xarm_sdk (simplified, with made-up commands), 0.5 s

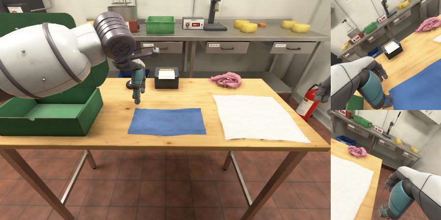R 720 -560 94, 4 8 -100, 97 -24 2, 56, tips 21 20 153, 30 96 155, 6 97 154. L 789 101 91, -4 0 -100, -100 1 4, 57, tips 21 -19 154, 30 -97 155, 6 -96 155. Base. Head 0 37. Camera 262 0 414, 80 0 -61, 0 -100 0
right.set_servo_cartesian([720.0, -559.6, 94.3, 178.9, -5.2, 76.0])
right.set_gripper_position(403)
right.move_thumb(21.4, 19.5, 153.0)
right.move_index(29.7, 96.3, 154.9)
right.move_middle(5.7, 96.5, 154.1)
left.set_servo_cartesian([789.0, 101.0, 91.4, 177.4, 0.0, -90.5])
left.set_gripper_position(405)
left.move_thumb(21.3, -19.3, 153.5)
left.move_index(30.0, -96.5, 154.8)
left.move_middle(6.2, -96.3, 154.8)
base.move(0.0, 0.0, 0.0)
head.move(0.0, 37.2)

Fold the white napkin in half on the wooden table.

right.set_servo_cartesian([741.8, -521.0, 90.5, 179.5, -3.7, 80.0])
right.set_gripper_position(401)
right.move_thumb(21.4, 19.7, 153.0)
right.move_index(30.0, 96.9, 154.6)
right.move_middle(5.7, 96.7, 154.1)
left.set_servo_cartesian([788.6, 100.9, 91.2, 177.4, 0.0, -90.5])
left.move_thumb(20.9, -18.6, 152.8)
left.move_index(30.0, -96.4, 154.9)
left.move_middle(6.3, -96.6, 154.8)
